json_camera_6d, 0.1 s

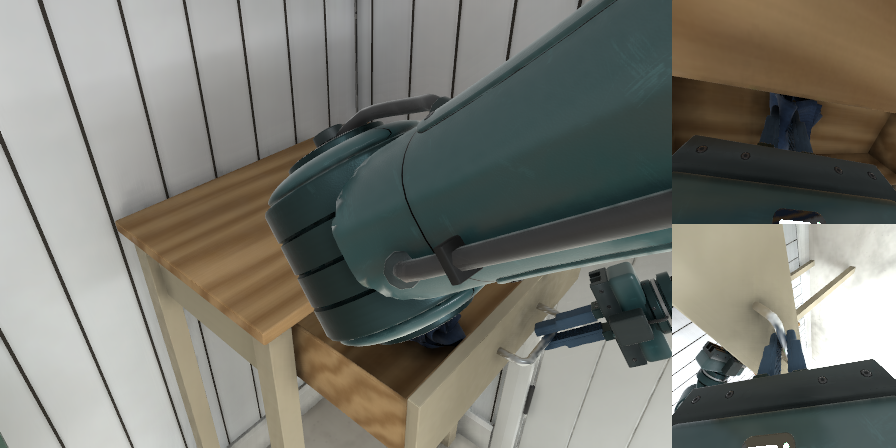R 274 143 638, -79 37 49, 46 88 7, 10. L 94 115 678, 9 66 75, 66 -60 45, 13. Base. Camera 1192, -3 -84 -54
{"right": {"position": [0.274, 0.143, 0.638], "rotation": [0.407, -0.288, 0.867, 0.465, 0.882, 0.075], "gripper": 0.010}, "left": {"position": [0.094, 0.115, 0.678], "rotation": [-0.741, -0.455, 0.493, 0.665, -0.600, 0.445], "gripper": 0.013}, "base": [0.000, 0.000, 0.000]}

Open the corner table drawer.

{"right": {"position": [0.276, 0.146, 0.637], "rotation": [0.407, -0.280, 0.869, 0.469, 0.881, 0.064], "gripper": 0.000}, "left": {"position": [0.085, 0.136, 0.679], "rotation": [-0.740, -0.457, 0.494, 0.666, -0.599, 0.443], "gripper": 0.007}, "base": [0.000, 0.000, 0.000]}
